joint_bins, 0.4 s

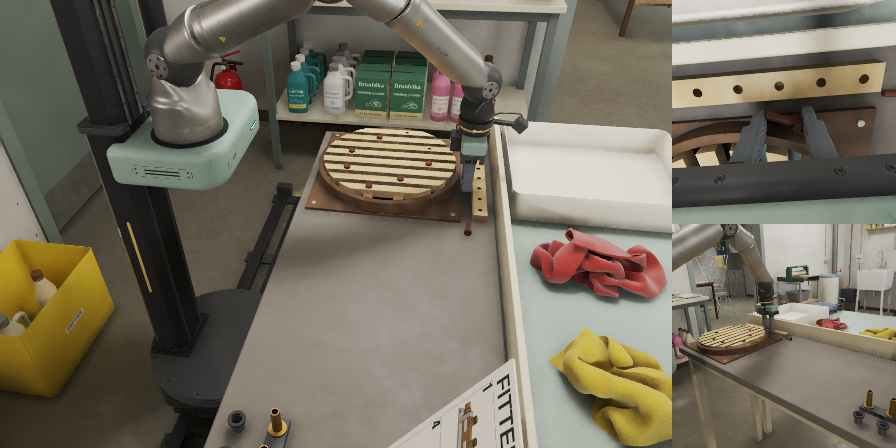R joints 14 56 28 84 -32 48 25, 639 39 40, 0 0 -100, 0 -100 0, 35. Torso joints 551. Base. Camera 545 -972 703, -15 77 -62, 98 17 -2

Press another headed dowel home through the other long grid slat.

160 112 127 154 130 117 104 1 128 128 128 128
